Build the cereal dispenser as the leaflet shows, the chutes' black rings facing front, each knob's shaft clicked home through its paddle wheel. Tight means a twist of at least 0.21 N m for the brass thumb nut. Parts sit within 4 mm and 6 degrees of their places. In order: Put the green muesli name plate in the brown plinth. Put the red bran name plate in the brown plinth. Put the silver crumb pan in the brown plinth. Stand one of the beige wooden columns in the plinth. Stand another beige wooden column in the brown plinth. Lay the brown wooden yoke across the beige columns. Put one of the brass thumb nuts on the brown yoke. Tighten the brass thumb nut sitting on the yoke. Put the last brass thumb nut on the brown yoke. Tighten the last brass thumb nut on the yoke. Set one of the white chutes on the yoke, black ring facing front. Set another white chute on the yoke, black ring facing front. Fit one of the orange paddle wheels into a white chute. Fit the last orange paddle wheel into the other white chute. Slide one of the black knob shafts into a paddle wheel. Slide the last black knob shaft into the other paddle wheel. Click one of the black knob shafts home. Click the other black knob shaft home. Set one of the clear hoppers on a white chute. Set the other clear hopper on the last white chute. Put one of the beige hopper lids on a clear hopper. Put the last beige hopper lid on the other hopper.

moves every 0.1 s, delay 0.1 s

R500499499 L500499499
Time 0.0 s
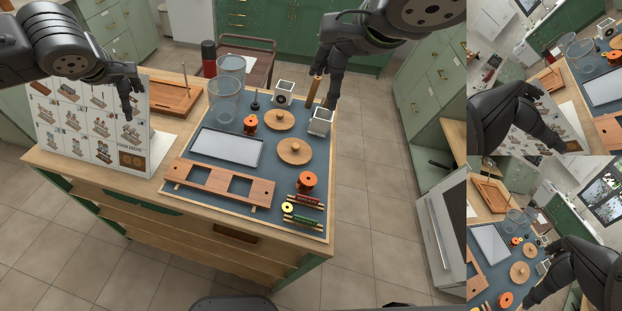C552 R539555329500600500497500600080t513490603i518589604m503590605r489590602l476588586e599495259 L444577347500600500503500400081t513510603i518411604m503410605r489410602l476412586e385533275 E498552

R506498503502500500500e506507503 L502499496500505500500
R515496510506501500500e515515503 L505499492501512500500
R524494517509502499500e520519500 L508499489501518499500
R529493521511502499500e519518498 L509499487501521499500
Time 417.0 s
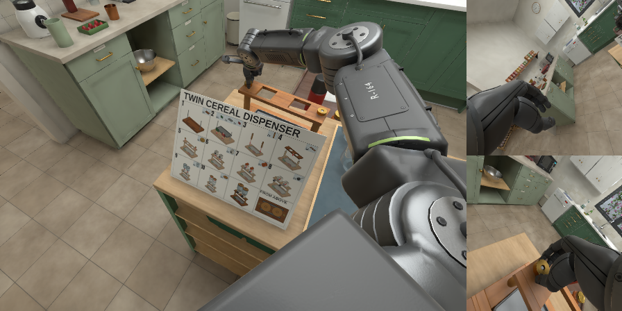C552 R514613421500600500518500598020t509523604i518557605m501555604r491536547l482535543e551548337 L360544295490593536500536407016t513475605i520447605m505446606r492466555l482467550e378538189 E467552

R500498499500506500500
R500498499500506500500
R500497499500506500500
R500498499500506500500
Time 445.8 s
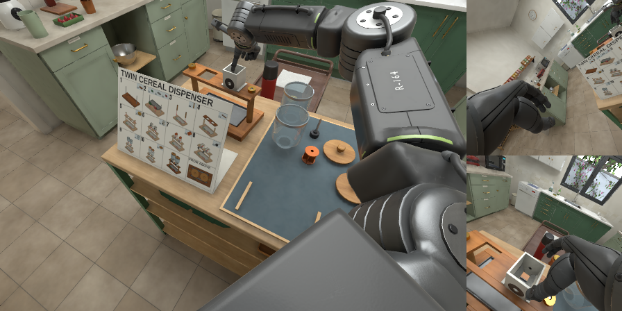C552 R507591418475595516545497589068t513499605i520580605m505580605r491534555l482533550e561540335 L360544295490593536500536407016t513475605i520447605m505446606r492466555l482467550e378538190 E467552

R516494485502476496500
R516494484502476496500
R516494484502476496500
R514494485502476497500e527501488
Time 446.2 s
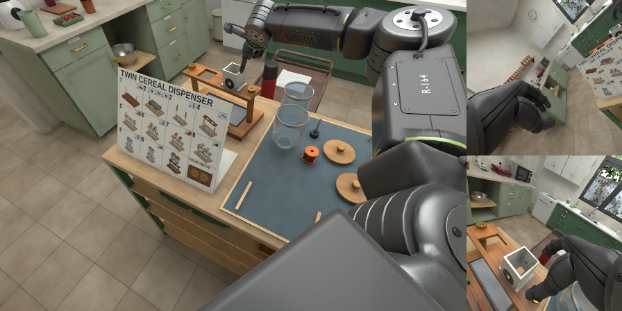C552 R511590413476596511520494598068t513499605i520580605m505580605r491534555l482533550e572540331 L360544295490593536500536407016t513475605i520447605m505446606r492466555l482467550e378538189 E467552

R513495487502475497500e522501490
R511496489502475496500
R509497491502476496500
R506497493502476496500
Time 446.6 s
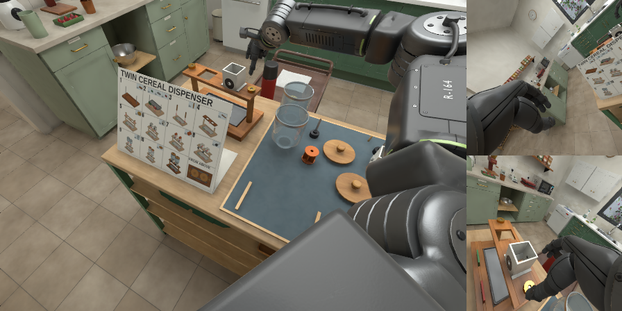C552 R515588410478597507493491599068t513499605i520580605m505580605r491534555l482533550e579541327 L360544295490593536500536407016t513475605i520447605m505446606r492466555l482467550e378538190 E467552

R504498495501476496500
R502498497501476496500
R501498499502479497500
R501499499502486498500
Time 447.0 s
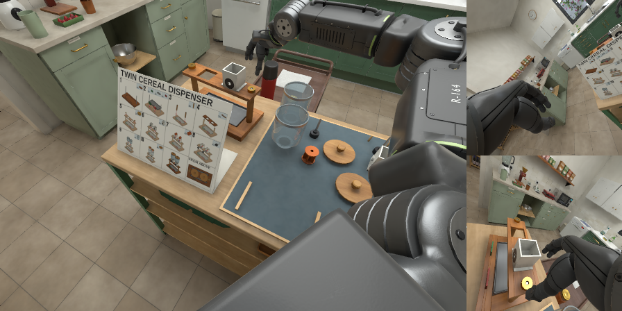C552 R516588408481598502467491594068t513499605i520580605m505580605r491534555l482533550e580542327 L360544295490593536500536407016t513475605i520447605m505446606r492466555l482467550e378538190 E467552

hold
hold
R501499499500499500500
hold
